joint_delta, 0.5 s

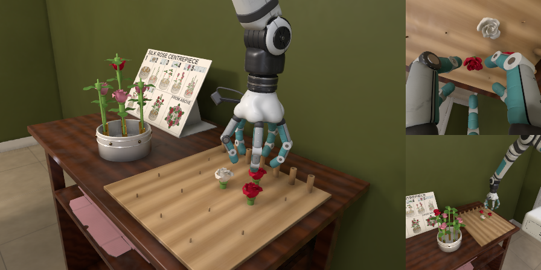R joints 11 58 89 0 34 22, 623 -107 132, -1 0 -100, 85 -53 -1, 71, tips 0 -43 146, 41 -14 146, 26 35 146, -25 35 147, -41 -13 146. Torso joints 839. Base. Camera 135 -471 418, 63 69 -37, 75 -66 3

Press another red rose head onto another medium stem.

R503562467498466508500t500500500i500500500m500500500r500500499l500500500 B500500500
